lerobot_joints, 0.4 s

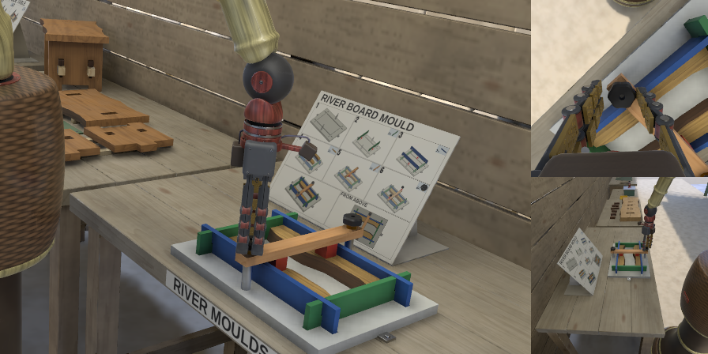R joints 59 35 29 91 0 26 165, 326 -484 964, 0 0 -100, 69 73 0, 48. Torso joints 419. Base. Camera -472 -1311 1464, 67 67 -32, 73 -67 10
{"j1.pos": 58.5, "j2.pos": 34.7, "j3.pos": 28.5, "j4.pos": 91.0, "j5.pos": -0.2, "j6.pos": 25.7, "j7.pos": 165.1, "grip.pos": 36, "t1.pos": 418.9, "forward.pos": 0.0, "left.pos": 0.0, "turn_left.pos": 0.0}

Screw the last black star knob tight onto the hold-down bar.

{"j1.pos": 58.5, "j2.pos": 34.6, "j3.pos": 28.9, "j4.pos": 90.8, "j5.pos": -0.3, "j6.pos": 25.7, "j7.pos": 118.8, "grip.pos": 36, "t1.pos": 418.9, "forward.pos": 0.1, "left.pos": 0.1, "turn_left.pos": 0.0}
